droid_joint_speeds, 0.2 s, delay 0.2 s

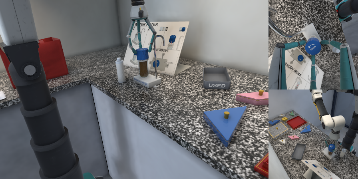R joints 102 20 -117 88 -78 68 126, 514 1 168, 1 0 -100, -45 89 0, 65, tips 0 -39 199, 34 20 199, -34 19 199. Torso joints 485. Base. Camera -76 -712 377, 54 74 -41, 78 -62 -10

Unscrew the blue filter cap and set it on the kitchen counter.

[0.00, 0.00, 0.00, 0.00, 0.00, 0.00, 0.00, 0.63, 0.000, 0.000, 0.000, 0.000, 0.000, 0.000, 0.000, 0.000, 0.000, 0.000, 0.000, 0.000, 0.00]
